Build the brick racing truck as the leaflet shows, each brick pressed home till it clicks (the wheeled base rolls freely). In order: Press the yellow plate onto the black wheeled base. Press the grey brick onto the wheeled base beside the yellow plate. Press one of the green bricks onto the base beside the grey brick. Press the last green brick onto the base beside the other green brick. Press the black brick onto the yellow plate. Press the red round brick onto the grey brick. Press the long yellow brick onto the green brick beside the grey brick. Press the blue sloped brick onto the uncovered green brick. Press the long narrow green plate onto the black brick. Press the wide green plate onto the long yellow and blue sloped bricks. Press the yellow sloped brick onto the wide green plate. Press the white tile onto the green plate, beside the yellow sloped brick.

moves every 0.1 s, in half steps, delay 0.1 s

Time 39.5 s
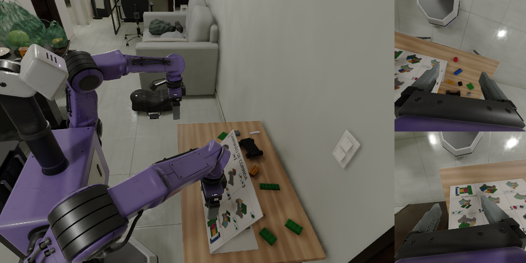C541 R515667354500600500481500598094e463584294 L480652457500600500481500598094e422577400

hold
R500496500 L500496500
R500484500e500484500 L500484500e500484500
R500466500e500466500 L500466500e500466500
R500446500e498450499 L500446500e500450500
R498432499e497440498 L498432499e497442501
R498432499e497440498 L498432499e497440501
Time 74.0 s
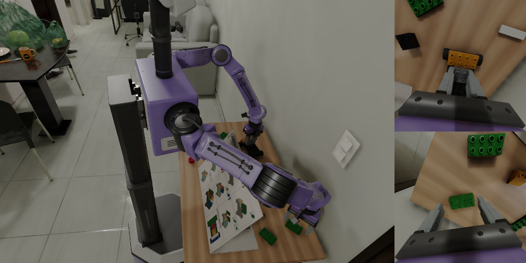C541 R609724366500600500424500565079e552616336 L581723484500600500594500533030e530605505

L500500500
hold
hold
hold
R500514506 L500502500500500500512
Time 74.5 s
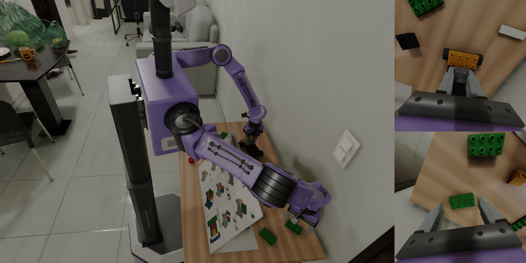C541 R609725366500600500424500565079e552616336 L581723484500600500594500533030e530605505

R500528511
R500540511 L499502502
R500540506
R499530504
R500516500500502500470 L500498500
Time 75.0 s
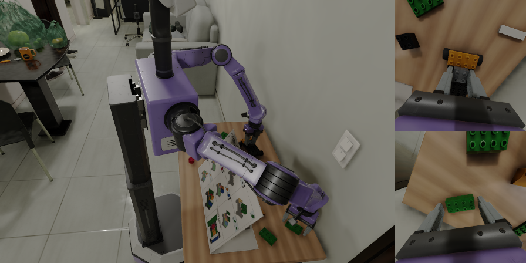C541 R609731367500600500424500565079e554618340 L581723484500600500594500533042e530605505

L496482499500504500500
L487462500500512500500
L464454500500534500500
L441456500500560500500
L416472497500586500500
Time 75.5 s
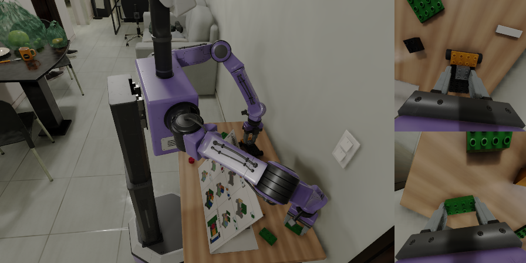C541 R609731367500600500424500565062e555619340 L577718484500600500598500520042e528598507

R500498500 L400486496500602500506
R499478502500498500500 L391500497500610500500
R497456508 L389510496499612502500
R493430531500490500500 L391520497499610502500
R485418558500484500500e485466484 L395530496499602502500
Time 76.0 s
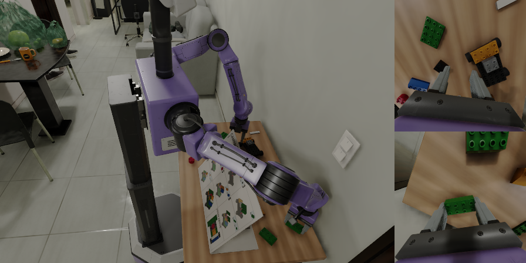C541 R609725369500600500423500563062e553616338 L555718484500600500584500447048e525590511

R477422592500474500500e496466499 L418538498500578500500
R473434616500468500500e511470517 L445542499500552500500
R469452631500464500500e527472537 L470534500500528500500
R469464640500462500500e537476552 L487524500
R465472643500460500500e543478564
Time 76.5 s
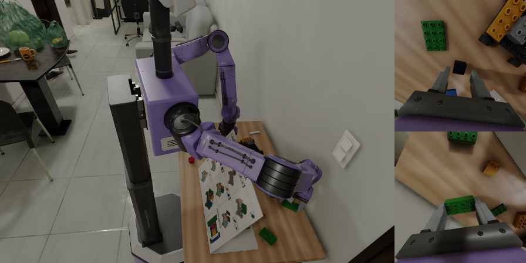C541 R605714389500600500412500548062e555610342 L547724483500600500565500424048e526591508

R465478645500460500500e544484571
R462482646500460500500
R464484646502460501500
R464488646502460501500
R464490646502460501500e538496601
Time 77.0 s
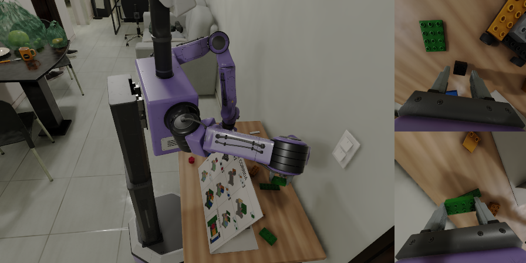C541 R597710419500600500402500521062e564607357 L546725483500600500565500424048e526592508

R464492646500460500500e533506601
R464492646500460500500
R464494646500460500500
R464496646502460501500
R464500646502460501500e510522612
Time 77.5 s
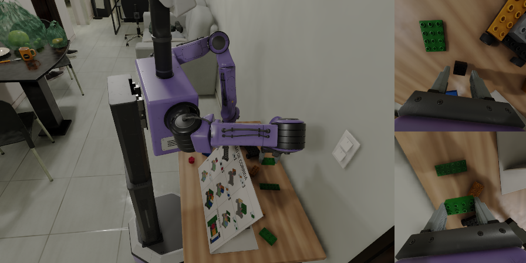C541 R591709444500600499400500497062e569608378 L546725483500600500565500424048e526592508

R464502646502460501500e503528614
R463510642500460500500e496536616
R465516636501462498500e490540611
R473526609501470498500
R480534578503480499500
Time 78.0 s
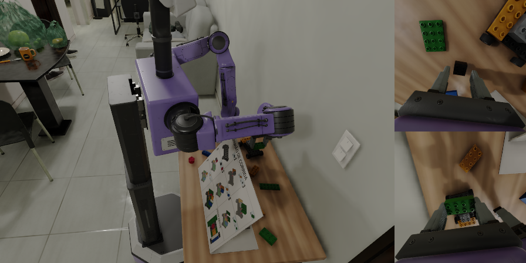C541 R585711471500600499404500472062e569615400 L546725483500600500565500424048e526592508

R489536541
R496530518502494501500
R500520506
R501512503
hold
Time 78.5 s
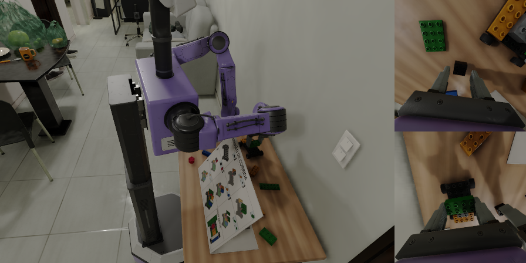C541 R584717476500600500406500467062e568619405 L547725483500600500565500424048e526592508

R500504500
hold
hold
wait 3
R498508499
R498514499
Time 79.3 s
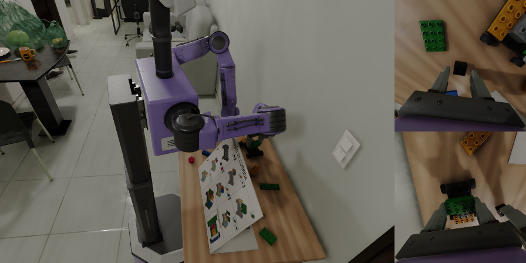C541 R584717476500600500406500467062e568620405 L546725483500600500565500424048e526592508

R498522499
R500524500
R499522502
R501516504
R498514506
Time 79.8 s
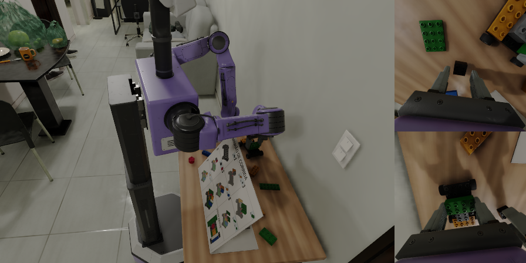C541 R584721476500600500406500467062e567622407 L546725483500600500565500424048e526592508

R498512506
R498514506
R498516506
R499530504
R500544500
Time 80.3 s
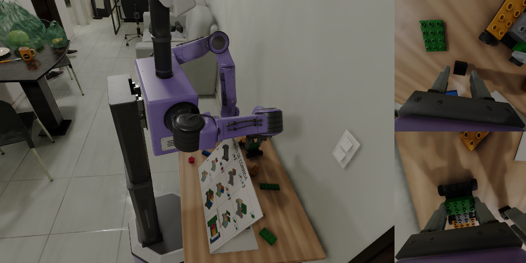C541 R583722478500600500406500467062e567623408 L546724483500600500565500424048e526592508

R501548498e494532506
Re495530502
R501524496
R502508494500500500500
R502504494
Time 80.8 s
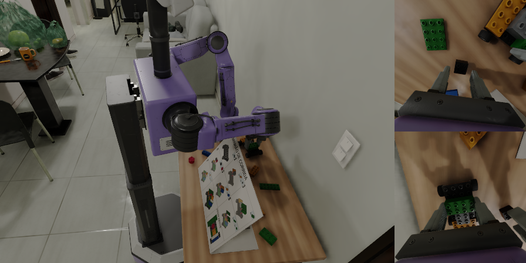C541 R583723478500600500406500467062e566624409 L546724483501600500565500424048e526592508

hold
hold
hold
hold
hold
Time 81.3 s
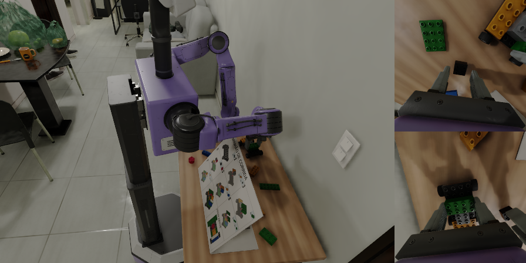C541 R583723477500600500406500467062e567624408 L546725483500600500565500424048e526592508

hold
hold
hold
R500500500
hold
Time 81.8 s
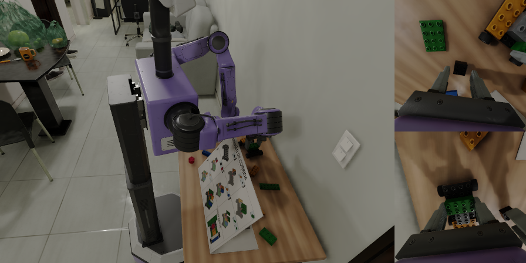C541 R583723477500600500406500467062e567624408 L546725483500600500565500424048e526592508

hold
hold
hold
hold
hold
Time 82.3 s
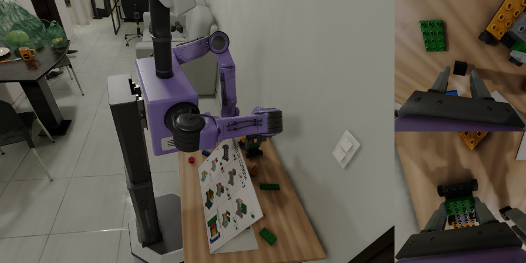C541 R583723477500600500406500467062e567623408 L546725483500600500565500424048e526592508

hold
R500500500500500500512
R500502500
hold
hold
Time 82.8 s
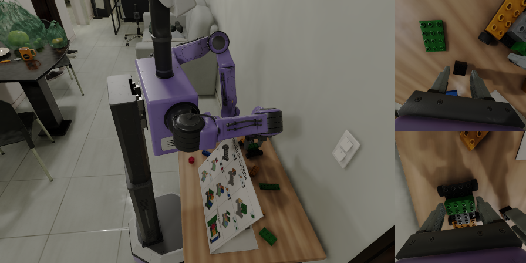C541 R583723477500600500406500467074e567624408 L546725483500600500565500424048e526592508

R500496500
R499478497
R499458485498504499500
R499442455496514499500
R498438416494524498500e517432430
